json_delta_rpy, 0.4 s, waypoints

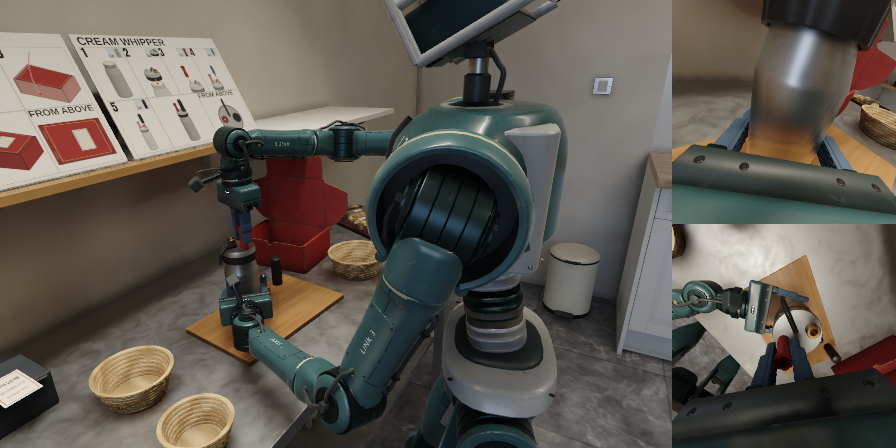R 501 -102 237, 0 -1 -100, 85 -52 0, 19. L 528 -123 82, 52 -85 -10, -85 -52 1, 77. Base. Camera 25 696 598, 29 -89 -35, -95 -30 -3

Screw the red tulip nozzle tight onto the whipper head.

{"right": {"position": {"x": -0.2, "y": 0.8, "z": -0.2}, "rotation": {"roll": 0.2, "pitch": -0.3, "yaw": -55.8}, "grip": 0.11}, "left": {"position": {"x": -0.1, "y": -0.3, "z": 0.9}, "rotation": {"roll": 0.0, "pitch": -0.1, "yaw": 0.0}, "grip": 0.58}, "base": {"forward": -0.3, "left": -0.1, "turn_left": 0.0}}
